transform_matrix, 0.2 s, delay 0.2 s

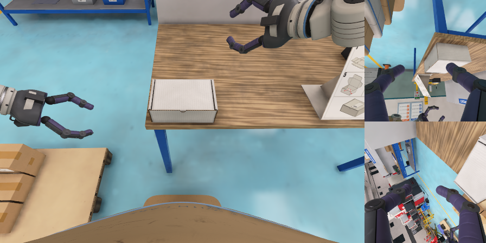R 512 -128 320, 71 54 -45, -55 2 -84, 40, tips 0 -31 146, 0 26 146. L 338 263 164, 18 -68 -71, 97 26 0, 70, tips 0 43 145, 0 -43 145. Base. Head 0 57. Camera 91 1 539, 54 0 -84, 0 -100 0
right matrix: 0.446 -0.549 0.707 0.512 -0.839 0.017 0.543 -0.128 -0.311 -0.835 -0.453 0.320; gripper: 0.040; thumb: 0.000 -0.031 0.146; index: 0.000 0.026 0.146
left matrix: -0.181 0.966 0.184 0.338 0.684 0.258 -0.682 0.263 -0.706 0.002 -0.708 0.164; gripper: 0.070; thumb: 0.000 0.043 0.145; index: 0.000 -0.043 0.145
base: 0.000 0.000 0.000
head: 0.001 1.002

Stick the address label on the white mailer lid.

right matrix: 0.529 -0.274 0.803 0.538 -0.828 0.039 0.559 -0.159 -0.185 -0.961 -0.207 0.364; gripper: 0.027; thumb: 0.000 -0.026 0.146
left matrix: -0.181 0.966 0.183 0.338 0.685 0.258 -0.682 0.263 -0.706 0.002 -0.708 0.164; gripper: 0.069; thumb: 0.000 0.044 0.145; index: 0.000 -0.042 0.145
base: 0.000 0.000 -0.001
